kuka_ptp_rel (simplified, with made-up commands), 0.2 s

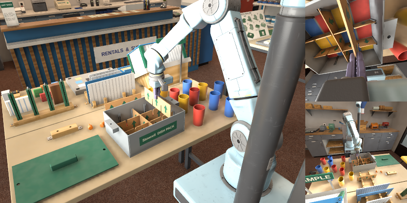R joints 11 28 23 109 -29 51 6, 530 51 169, 2 0 -100, 1 -100 0, 2. Torso joints 512. Base. Camera -241 535 661, 75 -44 -50, -53 -85 -3

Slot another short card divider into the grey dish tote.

PTP_REL {A1 0.30, A2 0.68, A3 0.20, A4 0.37, A5 -0.33, A6 -1.00, A7 -1.49}
GRIP(0.0)
